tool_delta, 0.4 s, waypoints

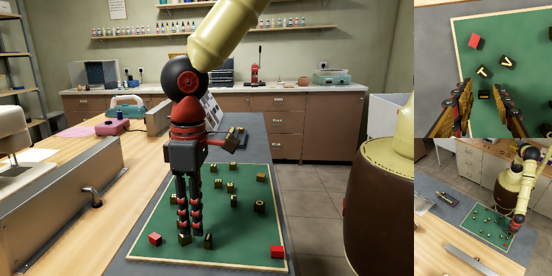R -38 326 460, 1 100 0, 22 0 98, 36. Base. Camera 400, -1 32 95, 100 4 0

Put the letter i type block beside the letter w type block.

R475502513500500501500 B500500500
